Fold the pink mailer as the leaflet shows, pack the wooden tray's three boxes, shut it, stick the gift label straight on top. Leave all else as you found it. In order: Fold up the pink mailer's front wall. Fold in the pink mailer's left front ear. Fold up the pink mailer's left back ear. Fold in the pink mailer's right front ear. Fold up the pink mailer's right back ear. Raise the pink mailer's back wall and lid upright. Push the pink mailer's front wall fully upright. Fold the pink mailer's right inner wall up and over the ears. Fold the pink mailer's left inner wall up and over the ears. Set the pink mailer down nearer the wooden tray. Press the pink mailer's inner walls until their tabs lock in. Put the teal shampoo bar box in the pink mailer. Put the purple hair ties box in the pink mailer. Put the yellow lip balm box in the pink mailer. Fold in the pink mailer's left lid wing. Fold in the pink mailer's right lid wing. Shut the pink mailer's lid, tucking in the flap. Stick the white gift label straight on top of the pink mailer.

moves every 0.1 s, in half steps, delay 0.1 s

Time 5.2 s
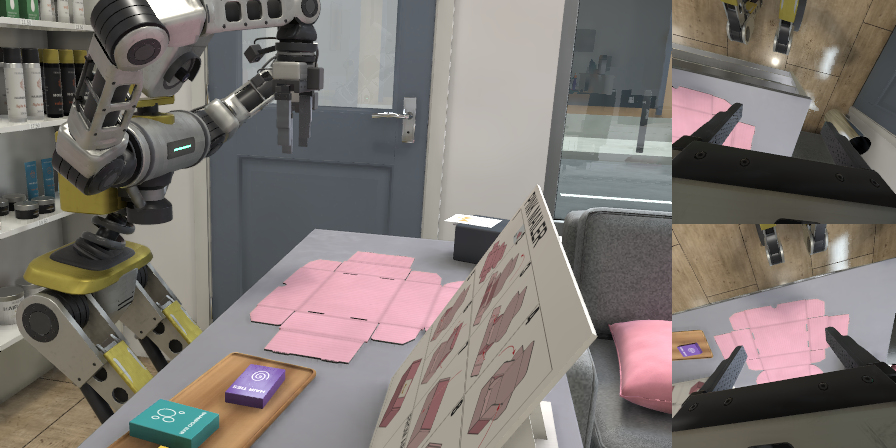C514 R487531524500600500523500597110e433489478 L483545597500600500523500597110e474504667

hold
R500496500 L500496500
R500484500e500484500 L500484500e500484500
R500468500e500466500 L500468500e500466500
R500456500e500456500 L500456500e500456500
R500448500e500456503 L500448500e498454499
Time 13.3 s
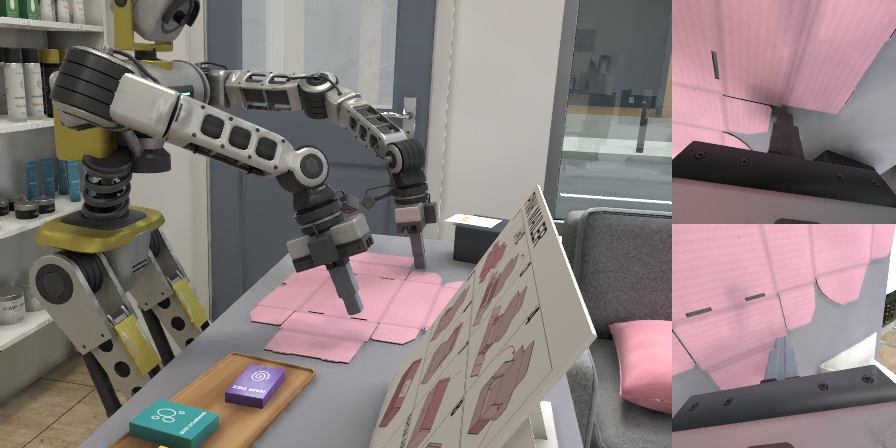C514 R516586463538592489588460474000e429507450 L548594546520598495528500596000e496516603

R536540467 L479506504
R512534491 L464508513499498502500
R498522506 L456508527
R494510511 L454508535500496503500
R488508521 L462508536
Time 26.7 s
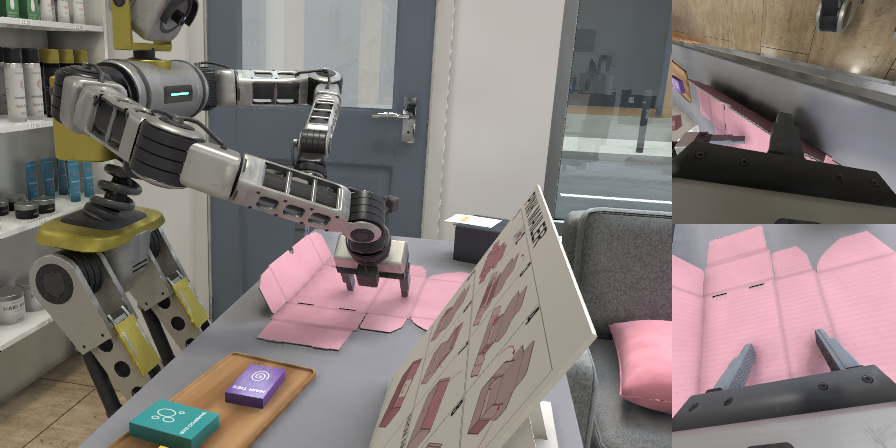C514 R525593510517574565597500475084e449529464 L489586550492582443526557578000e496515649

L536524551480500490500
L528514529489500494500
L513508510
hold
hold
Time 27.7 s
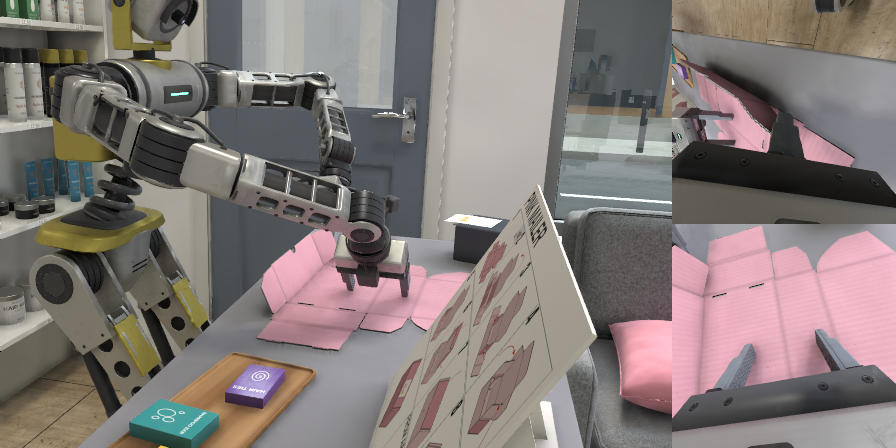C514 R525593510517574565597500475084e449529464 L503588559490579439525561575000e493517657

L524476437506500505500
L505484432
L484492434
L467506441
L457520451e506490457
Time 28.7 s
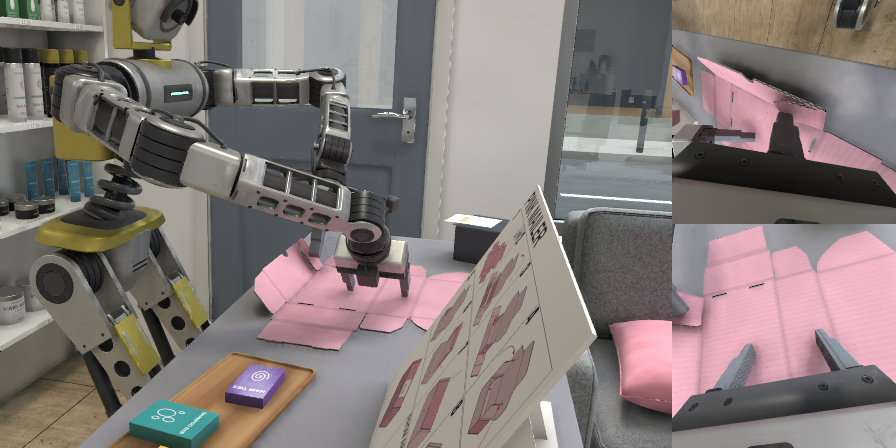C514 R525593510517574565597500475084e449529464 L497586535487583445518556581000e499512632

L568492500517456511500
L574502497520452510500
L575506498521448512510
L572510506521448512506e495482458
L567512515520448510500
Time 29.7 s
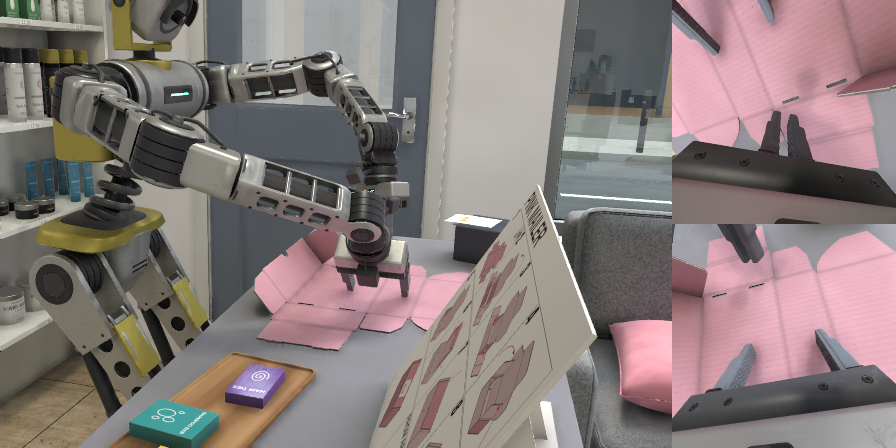C514 R525593510517574565597500475084e449529464 L530586544505597477434521572011e498505616

L552520538523448510504
L552518538523448510500
L550516537520452510500
L533512523511472506500
L513508506504490501500
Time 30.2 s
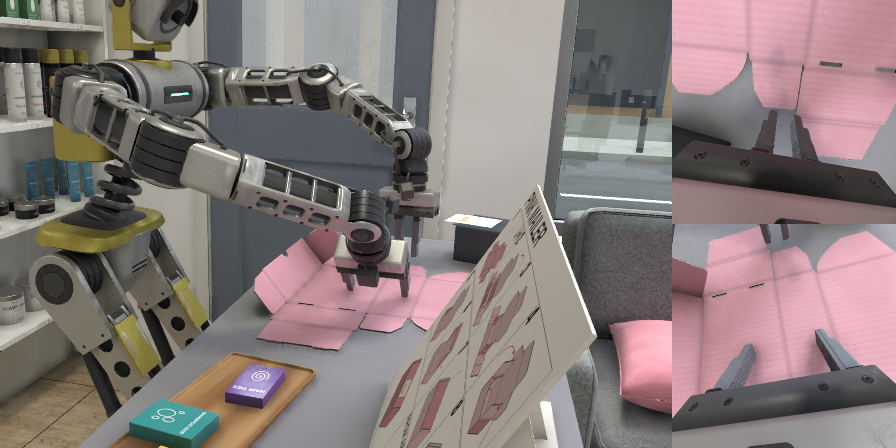C514 R525593510517574565597500475084e449529464 L543590554501600498406501535020e496513605

L506504499
hold
L504506498
L502518497
L501530493
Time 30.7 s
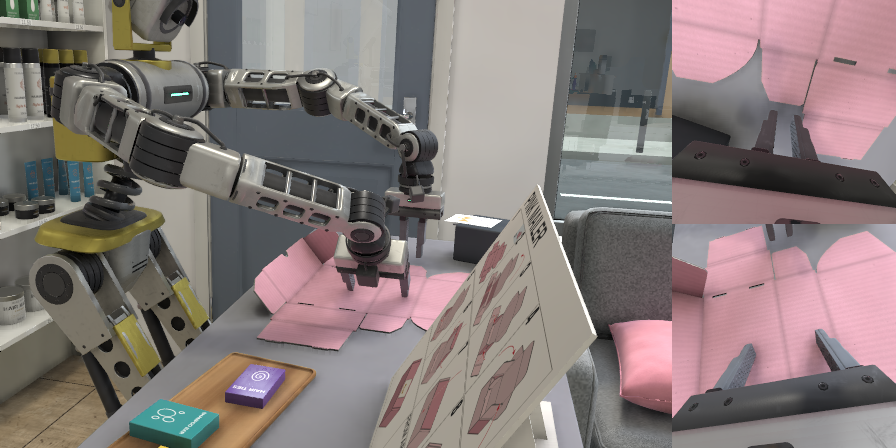C514 R525593510517574565597500475084e449529464 L544591555500600500405500531020e496514603

L501526493
L501512493
L502504491
L502502491498500499500
L503502492497500490500
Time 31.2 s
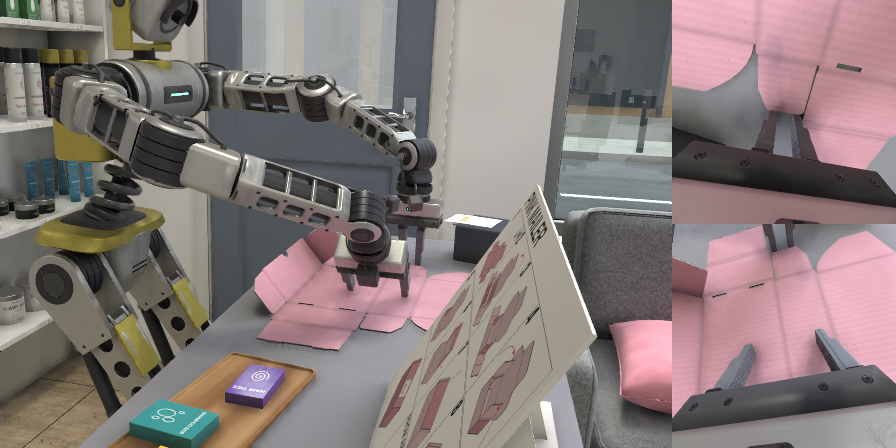C514 R525593510517574565597500475084e449529464 L544595554501600500405500531020e495517601

L503500492495500481500
L502498491491502475500e513468546
L502498491490502474500e511474544
L503498490490500474500e508482535
L501498488490500477500e506488528
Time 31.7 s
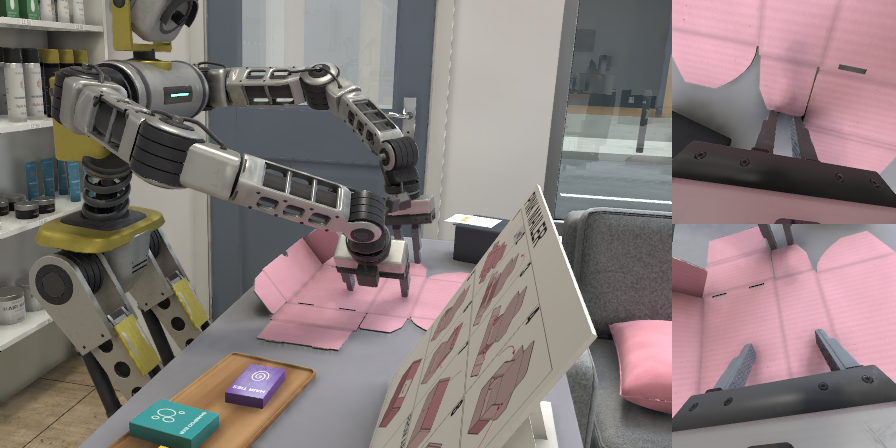C514 R525593510517574565597500475084e449529464 L544594553518598496407518530020e497511610

L501498488490490487500e504500521
L499496489491482498500
L497492488493486502500
L498486483
L495476473
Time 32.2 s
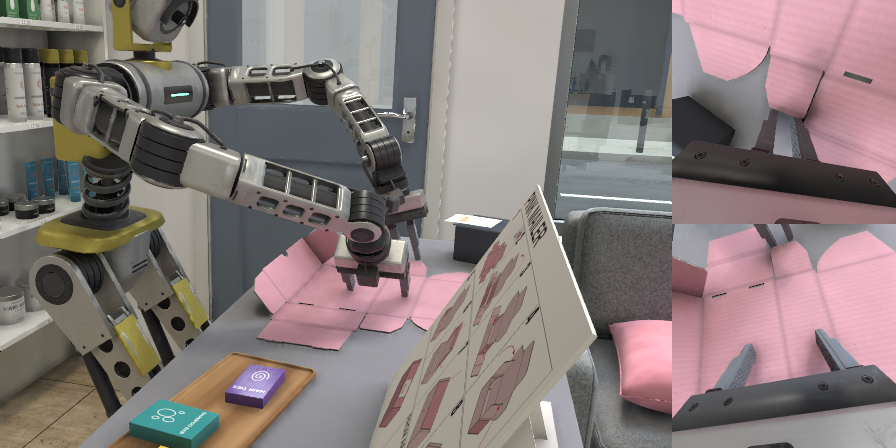C514 R525593510517574565597500475084e449529464 L544592553529595494407530520020e498509614

L493466464
L490466451
R499536504 L488476444496502502500
L485490438492506507500
L490498441492510514500
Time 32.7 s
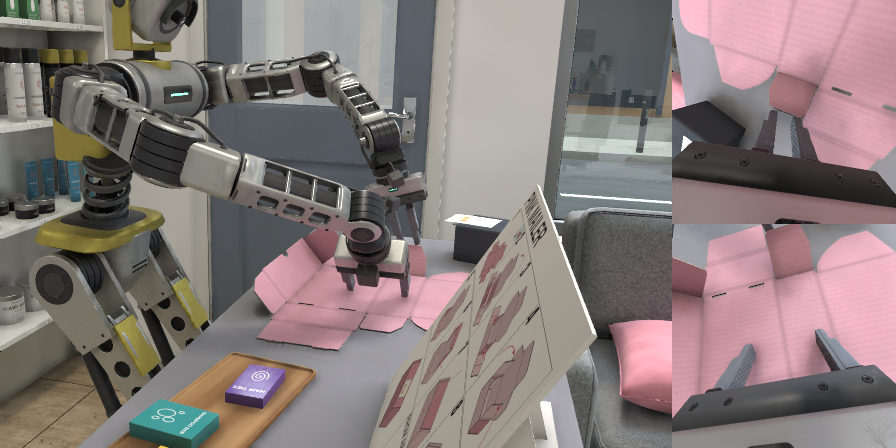C514 R525593510517574565597500475084e449529464 L542583546529595493407530520020e497505610

L493498451485508522500
L493500457480506525500
L492508458478504528500
L492518458478504528500
L494528459478506528500
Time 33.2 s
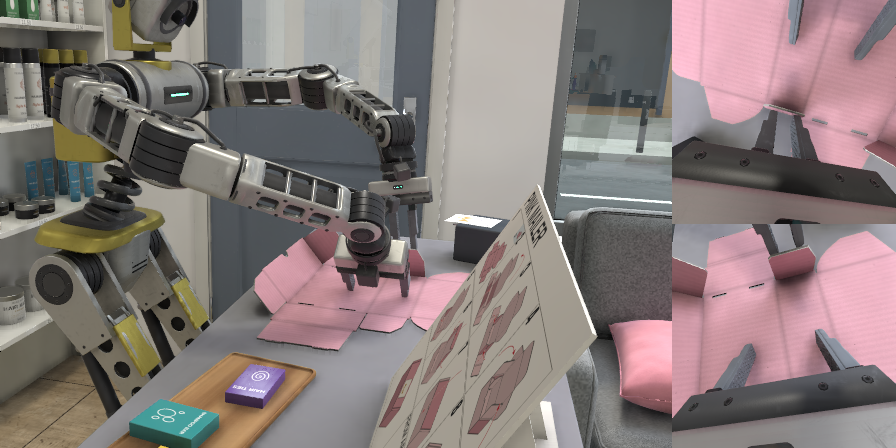C514 R525593510517574565597500475084e449529464 L539582533510597478404515523020e496513604

L494534462479506527500
L495544468486504517500
L496548476494502508500
L500532487
L504514495
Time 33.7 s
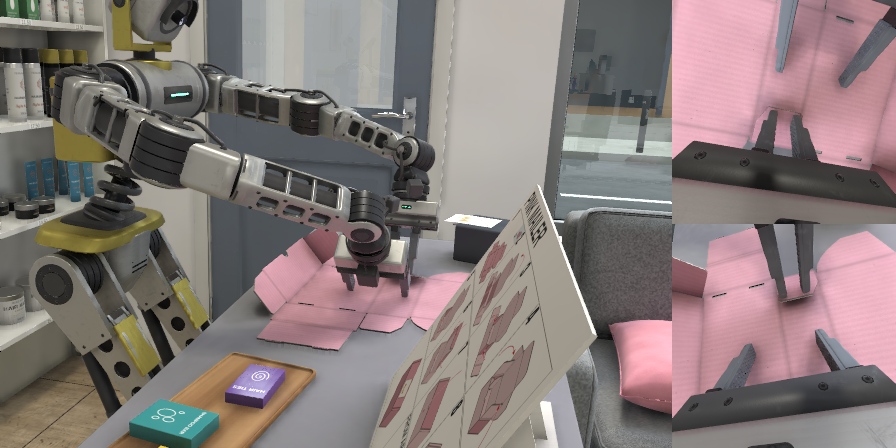C514 R525593510517574565597500475084e449529464 L536591524490593464403500526020e491526593

hold
hold
L494478488493500502515
L483454479485500503540
L475466477481500505533
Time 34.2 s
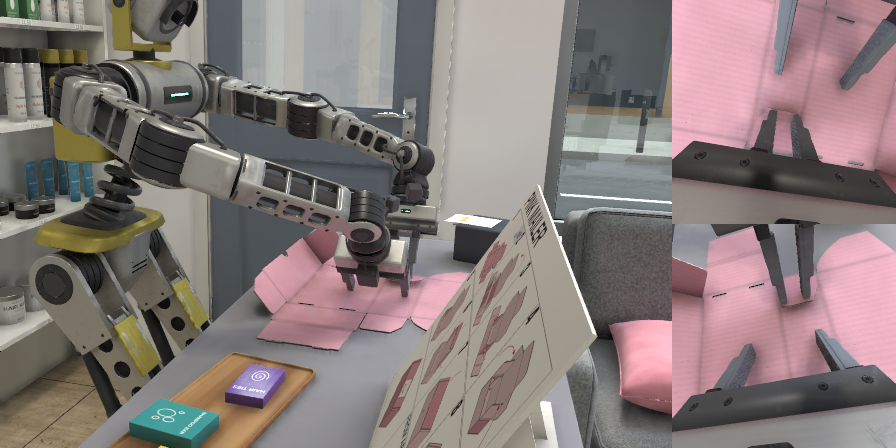C514 R525593510517574565597500475084e449529464 L535590523490592462403500526034e491526594

L468500480479500507525
L471528488485500506500
R497530500494500501493 L483544499492500504500
R487502487 L493550499496500502500
R474470469496502502471 L501544498
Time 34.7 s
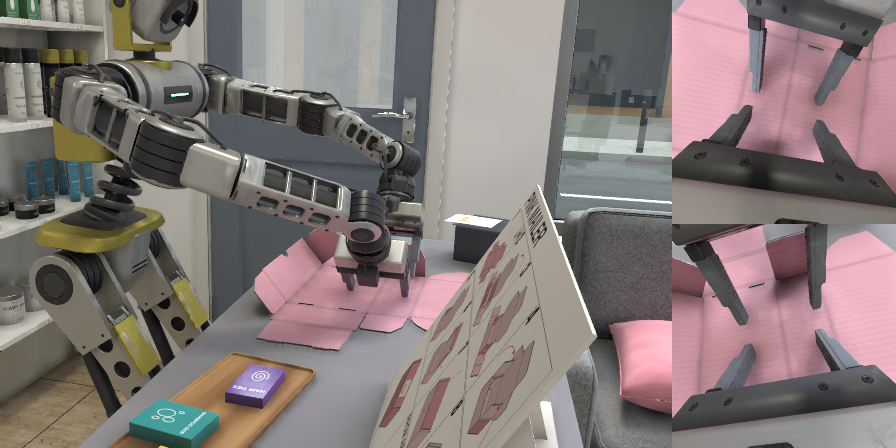C514 R525593510517574565597500475084e448529464 L528590519486585449403500526085e495528605

R456454443 L500526497
R444460428498500499478
R438472421
R435474421500500500484
R429480426
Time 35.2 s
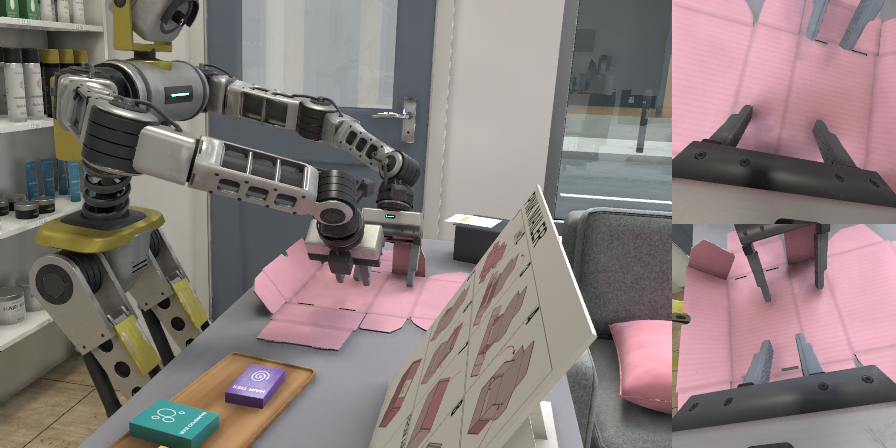C514 R512583496518576563596499474033e434523453 L528593519486584448403500526085e495530605

R421486435502498501492
R414492448
R407500457502500501492
R403506462
R404512470499500502500
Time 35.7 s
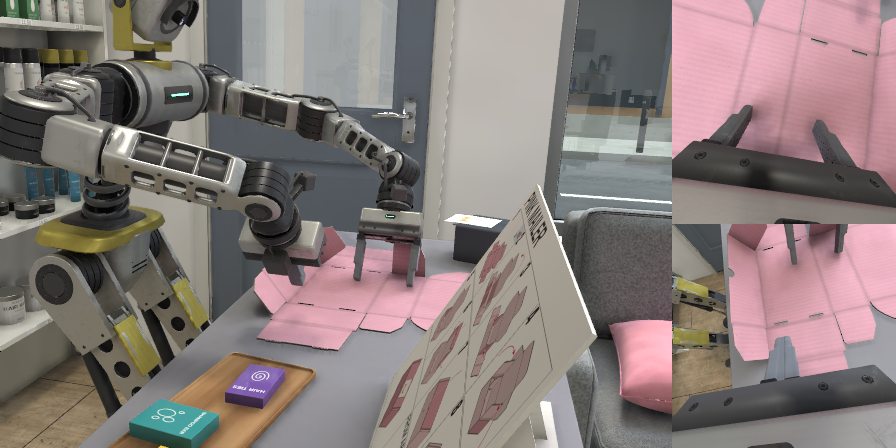C514 R489579480518575563596499474000e410520445 L528593519486584448403500526085e495530605

R414532499492498504500
R434552529485498506500
R473556547486500504500
R507548546492500504500
R515530530
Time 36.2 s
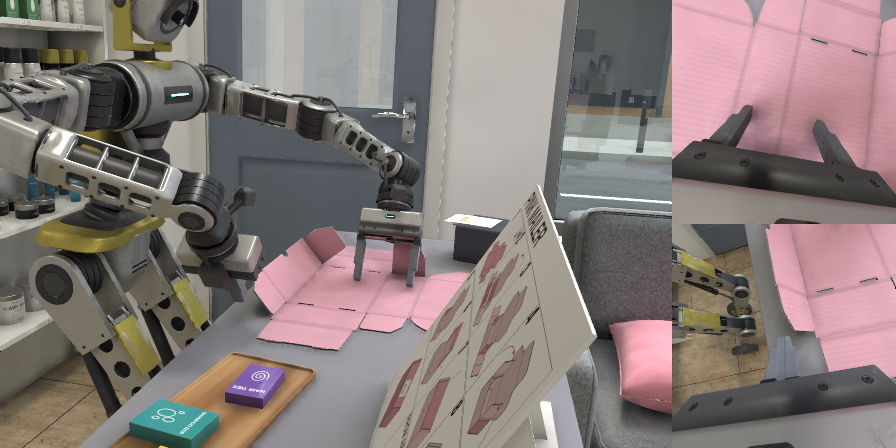C514 R470588482516581557597499474000e394519444 L528593519486584448403500526085e495530604

R508512509499500502500
hold
hold
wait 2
R504504495
Re504494498
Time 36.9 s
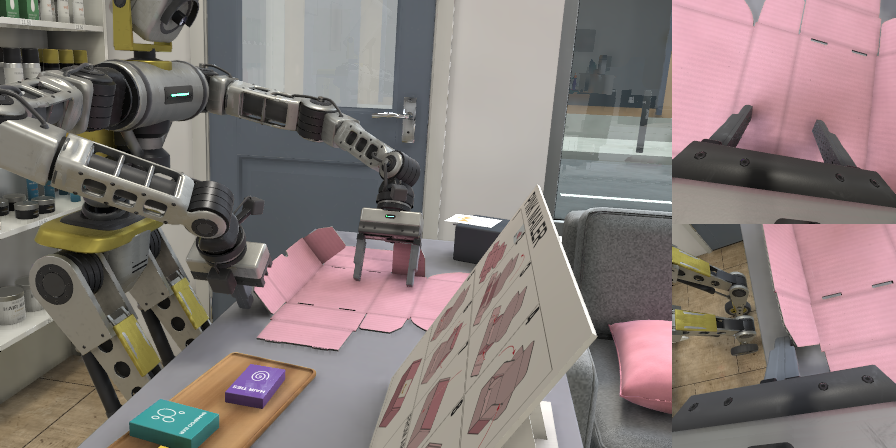C514 R471592486515582555597500474000e397520444 L528593519486584448403500526085e495530605

R505504497
hold
R501504498
hold
R512500497
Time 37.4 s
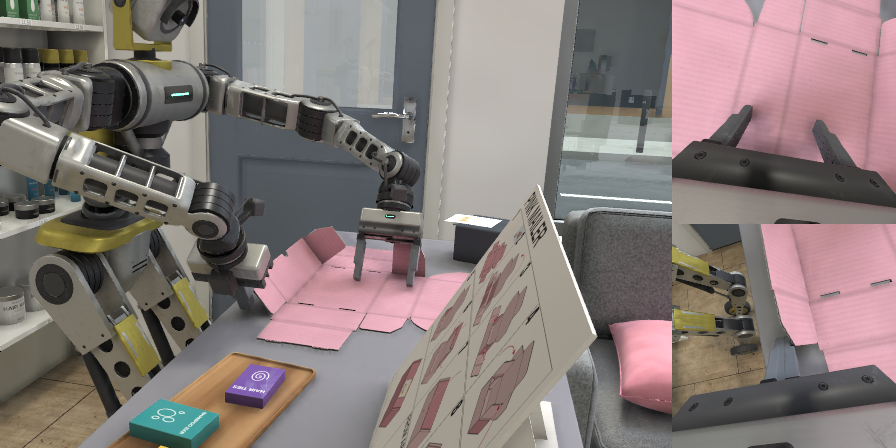C514 R472592486515582555597500474000e398519444 L528593519486584448403500526085e495530605

R539490490
R560480486
R566472491
R561466510
R555466530
